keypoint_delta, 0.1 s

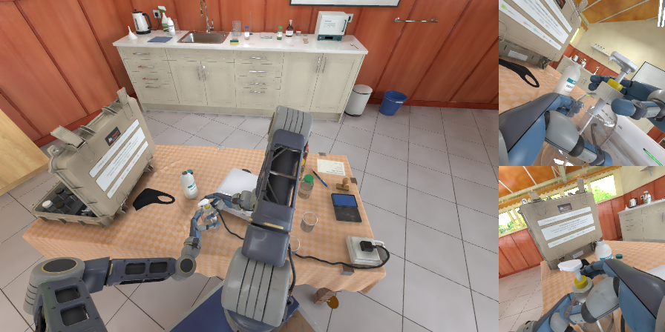R -168 683 421, -78 38 -50, -55 -1 84, 55, tips 13 7 104, 19 75 105, 4 74 105, -9 37 54. L -161 747 435, 72 10 68, 68 1 -73, 81, tips 13 10 103, 19 -85 106, 4 -85 106, -10 -86 103. Camera 829, 0 72 69, 100 0 0

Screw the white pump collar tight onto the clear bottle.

R501501502505497494498498501t500497500i501499500m502502500r500497501 L500499500501500501500500500t500502500i499496498m500495499r500496500
